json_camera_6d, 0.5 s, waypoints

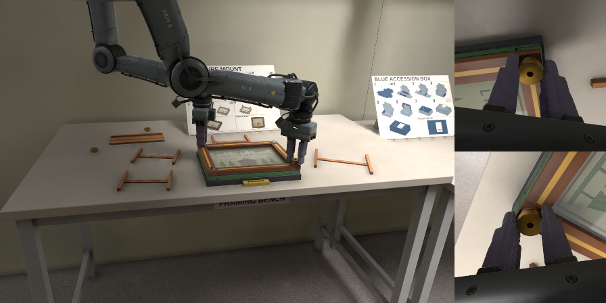R 212 23 1094, -3 93 37, -79 -25 56, 26. L -89 -38 1226, -3 93 36, 12 -36 93, 26. Base. Camera 485, 3 -93 -37
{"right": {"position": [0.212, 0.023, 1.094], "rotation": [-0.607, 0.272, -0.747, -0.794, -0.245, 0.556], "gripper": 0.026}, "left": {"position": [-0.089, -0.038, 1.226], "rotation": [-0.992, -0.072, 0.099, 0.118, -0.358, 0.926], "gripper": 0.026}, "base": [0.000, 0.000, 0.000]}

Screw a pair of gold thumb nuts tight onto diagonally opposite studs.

{"right": {"position": [0.213, 0.023, 1.094], "rotation": [-0.981, -0.096, 0.167, 0.190, -0.356, 0.915], "gripper": 0.000}, "left": {"position": [-0.088, -0.037, 1.226], "rotation": [-0.319, -0.361, 0.876, 0.947, -0.095, 0.305], "gripper": 0.000}, "base": [0.000, 0.000, 0.000]}
